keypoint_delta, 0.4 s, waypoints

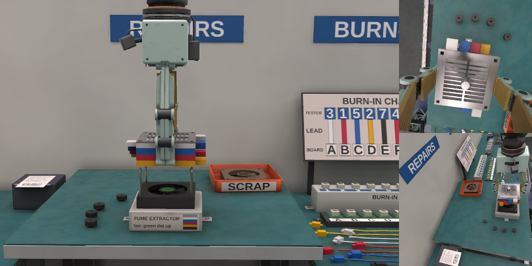R -61 190 939, 0 100 0, 0 0 100, 107. Base. Camera 334, 0 17 99, 100 0 0

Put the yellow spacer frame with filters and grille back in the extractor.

R499507500500500505500499496 B500500500
